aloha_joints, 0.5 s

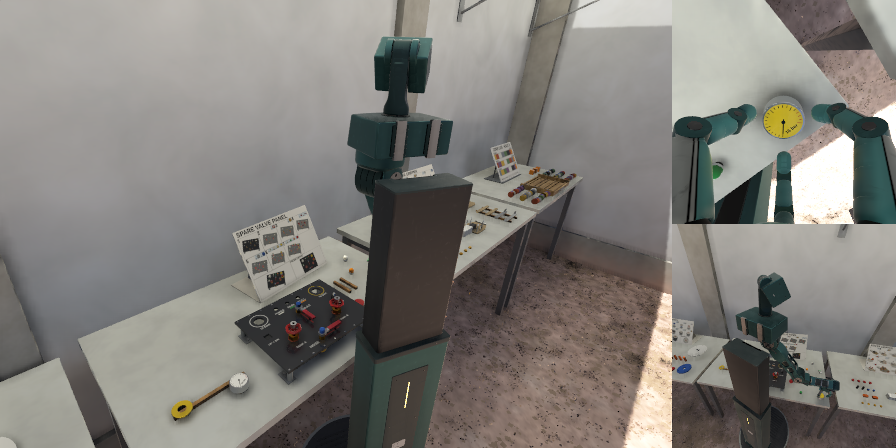R joints 68 30 59 39 -99 77, 306 -386 61, 0 0 -100, -79 -61 0, 69, tips 0 -43 153, 37 21 153, -37 21 153. Torso joints 796. Base. Camera -727 491 899, 83 -38 -42, -40 -92 4
[1.194, 0.524, 1.026, 0.676, -1.736, 1.344, 0.46, 0.000, -0.043, 0.153, 0.037, 0.021, 0.153, -0.037, 0.021, 0.153, 0.796, 0.000, 0.000, 0.000]

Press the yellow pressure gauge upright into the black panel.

[1.195, 0.517, 0.938, 0.683, -1.599, 1.354, 0.39, 0.000, -0.038, 0.153, 0.032, 0.018, 0.153, -0.032, 0.018, 0.153, 0.796, 0.000, 0.000, -0.001]
